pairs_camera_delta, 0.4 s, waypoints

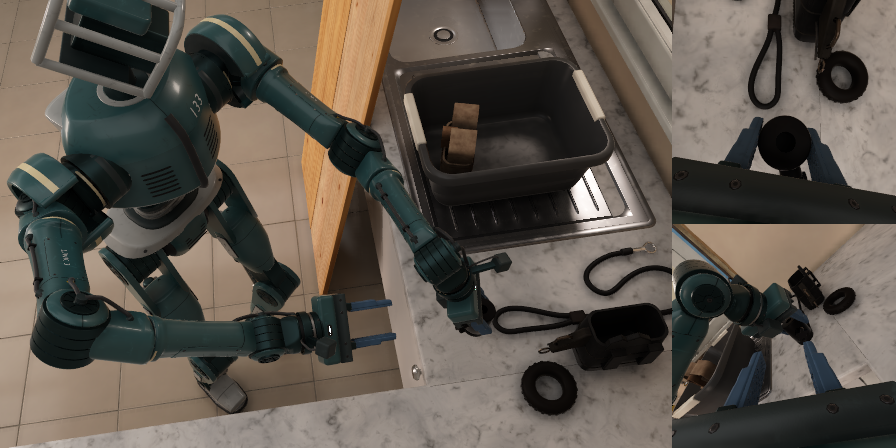R 85 163 1080, 95 -10 29, 12 99 -6, 45. L 270 166 1163, 51 51 69, -6 82 -56, 48. Camera 1180, -6 -55 -83

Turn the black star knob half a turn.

R: position x=-31 y=+2 z=-9 rotation rx=+0.0 ry=-0.2 rz=-0.2 | L: position x=+12 y=+26 z=+43 rotation rx=+0.4 ry=+1.4 rz=-6.5 grip=-10
